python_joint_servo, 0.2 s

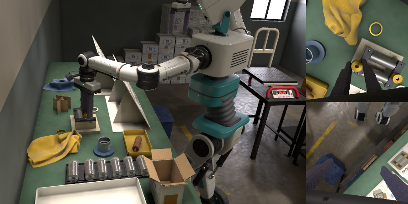R joints 143 26 -114 86 -44 97 -127, 421 -133 397, 0 0 -100, 0 100 0, 128. L joints 109 97 -108 89 -92 90 85, 331 612 111, 0 0 -100, 100 4 0, 28. Torso joints 357. Base. Camera -660 1343 769, 58 -70 -43, -74 -67 9
right.servo_j([2.492, 0.452, -1.989, 1.501, -0.774, 1.693, -2.221])
right.gripper.move(0.128)
left.servo_j([1.895, 1.688, -1.889, 1.548, -1.612, 1.570, 1.477])
left.gripper.move(0.028)
torso.move(0.357)
base.move(0.000, 0.000, 0.000)

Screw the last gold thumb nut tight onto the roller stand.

left.servo_j([1.869, 1.650, -1.876, 1.524, -1.599, 1.560, 1.786])
left.gripper.move(0.000)
